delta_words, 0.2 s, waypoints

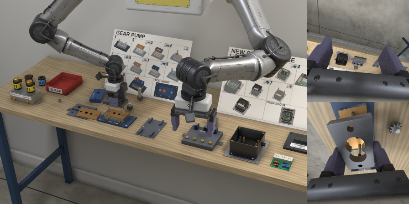R -206 1103 1895, 0 100 -1, 45 1 89, 56. L 81 792 1194, 0 100 0, -94 0 34, 94. Base. Camera 1206, -2 51 86, 100 4 0

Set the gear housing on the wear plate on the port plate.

R down 4 tipaway 0 close 10 L right 0 B500500500
